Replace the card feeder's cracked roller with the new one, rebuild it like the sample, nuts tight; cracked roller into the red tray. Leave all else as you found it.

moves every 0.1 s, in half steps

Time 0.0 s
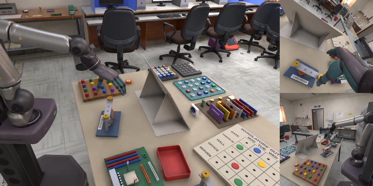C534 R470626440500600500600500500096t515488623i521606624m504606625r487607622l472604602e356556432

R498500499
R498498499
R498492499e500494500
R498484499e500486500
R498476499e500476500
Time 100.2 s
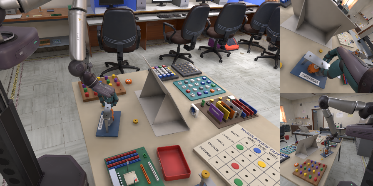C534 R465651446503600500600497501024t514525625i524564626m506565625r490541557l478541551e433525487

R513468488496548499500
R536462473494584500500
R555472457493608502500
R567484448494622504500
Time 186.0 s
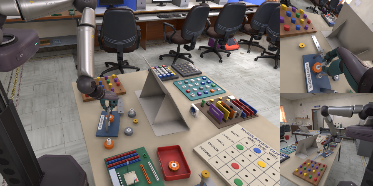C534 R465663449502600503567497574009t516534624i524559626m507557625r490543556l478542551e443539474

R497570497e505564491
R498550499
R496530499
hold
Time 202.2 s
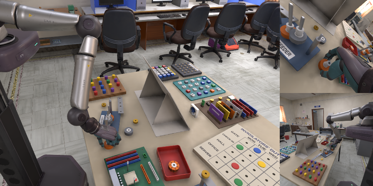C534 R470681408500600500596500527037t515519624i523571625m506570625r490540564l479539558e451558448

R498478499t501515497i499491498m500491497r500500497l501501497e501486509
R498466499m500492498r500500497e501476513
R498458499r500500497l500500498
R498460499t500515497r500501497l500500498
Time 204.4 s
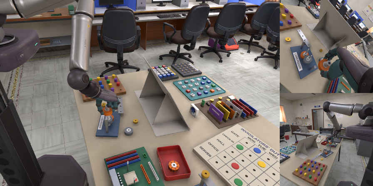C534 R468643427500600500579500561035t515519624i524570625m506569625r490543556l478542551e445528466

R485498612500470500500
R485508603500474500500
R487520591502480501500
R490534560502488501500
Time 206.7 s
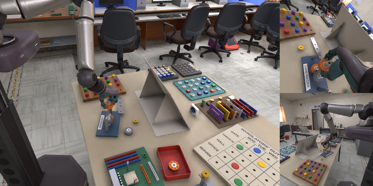C534 R466654450500600501567499574035t515519624i524570625m506569625r490543556l478542551e440534478

hold
hold
R499504497
R499512497
R499516497t500515497
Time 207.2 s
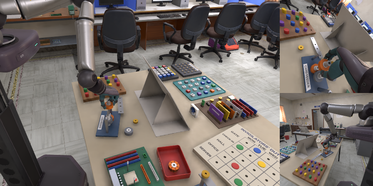C534 R466655450500600501567499574035t515519624i524570625m506569625r490543556l478542551e440535478

R497518497
R496514499
R498512499
R499510497
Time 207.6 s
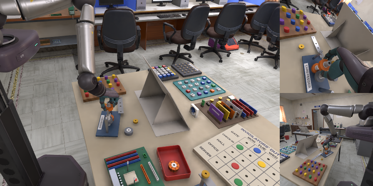C534 R466658450500600501567499574035t514519624i524570625m506569625r490543556l478542551e441537478

R499512497
R499518497
R499524497
R499528497
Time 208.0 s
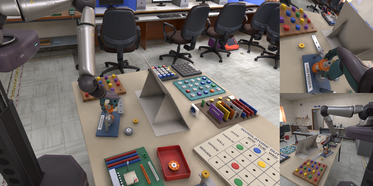C534 R466661450500600501567499574035t514519624i524570625m506569625r490543556l478542551e441540477

R496528499
R496524499e503528499
R498518499
hold
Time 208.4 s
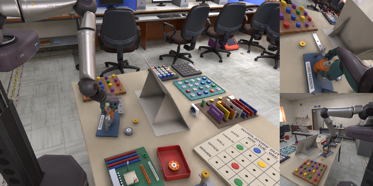C534 R466666450500600501567499574035t514519624i524570625m506569625r490543556l478542551e442544477

hold
hold
hold
R499498497502498501500t501508499i500496499m500497499
R499496497t499500500i500499500m500499500
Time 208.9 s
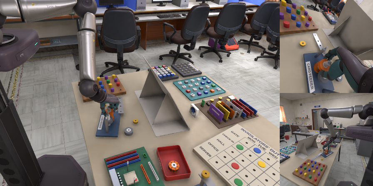C534 R466666450500600502566499575036t514518624i524570625m506569625r490543556l478542551e442545476

Rt500498500i500502500m500502500
R499496497500500500500t500496500i500504500m500504500
R498486499t501491500i500512500m500514500r500499502l500499501
R498472499t501491500i500512500m500513500r500498506l501497503
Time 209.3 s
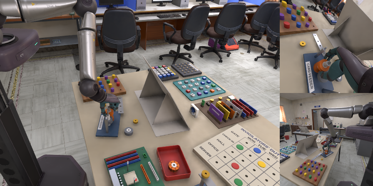C534 R466665450500600502566499575051t514512624i524578625m506578626r490542557l478541551e442544476

R498448499t501496500i500508500l500498504
R497428497r500499503l501499506e489438513
R499412497r500500505e484426515
R502410494l501500504e482426513
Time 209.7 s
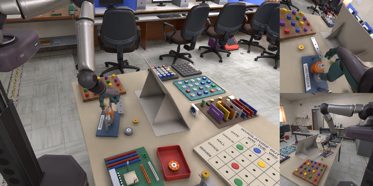C534 R466653449500600501566499575059t515510624i524583625m506584625r490540563l478540557e440535478

R522426481e493444495
R546450464500496500500r500500502e507470477
R570474445500494500500l500500501e523498457
R583492437500490500500e531518447
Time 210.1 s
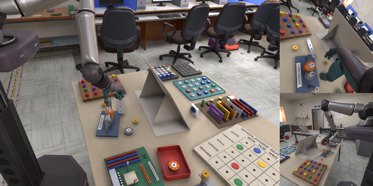C534 R474645444500600501565499576059t515510624i524583625m506584625r490540566l479539559e441528475

R587512433500490500500e535536441
R582534437498490499500e537556437
R567560446498490499500e533574440
R552582460498490499500
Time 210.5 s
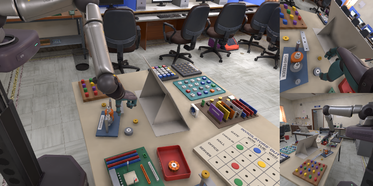C534 R488652433499600501560500580059t515510624i524583625m506584625r490540566l478539560e447536465

R532600472500490500500
R522606483501490498500
R511598489499490497500
R505582493499492497500
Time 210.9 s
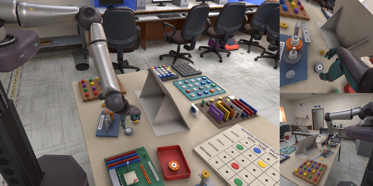C534 R492669430499600500555500584059t515510624i524583625m506584625r490540566l478539560e450552456

R501556498
R498534499
hold
hold
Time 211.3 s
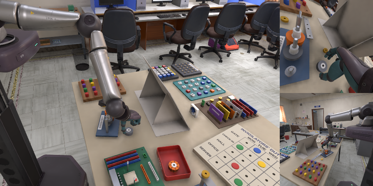C534 R492675430500600500554500584059t515510624i524583625m506584625r490540566l478539560e449558454

hold
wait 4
R499512497t500506500i500495500m500495500
R499526497e495530496
R497532497i500495500m500495500e497534490
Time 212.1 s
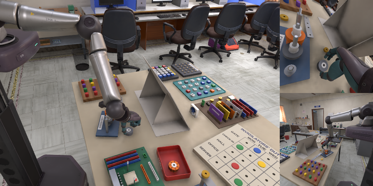C534 R492678430500600500554500584050t515514624i524579625m506580625r490540566l478539560e449560453

R497526497t500504500i500495500m500495500e497528492
R498514499501498498500t500504500i500495500m500495500
R498506499t500504500i500495500m500495500
Rt500504500i500495500m500495500
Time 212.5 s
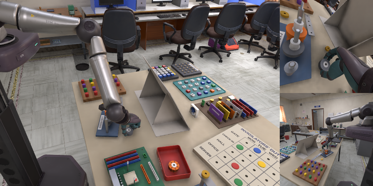C534 R492681430500600500553500585040t515518624i524574625m506574625r490540566l478539560e449563452

R498500499500500500500t500504500i499500500m500495500
Rt500499500i500501500m500495500
Rt500503500i500498500m500499500
Rt501508498i500495499m500497498r500500498l501500498
R498498499t501510498r500500497
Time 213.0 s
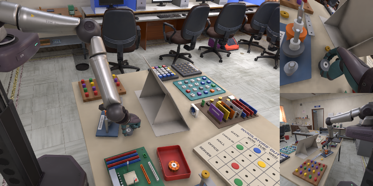C534 R492681430500600500553500585038t515519624i524573625m506572626r490540566l479539559e449563452

R498490499t500507499m500497499l501500497
R498478499t500508499i499496499m500496499r500500497
R498464499t500509499i499495499r500500497l500500498
R498458499t501510499l500500498
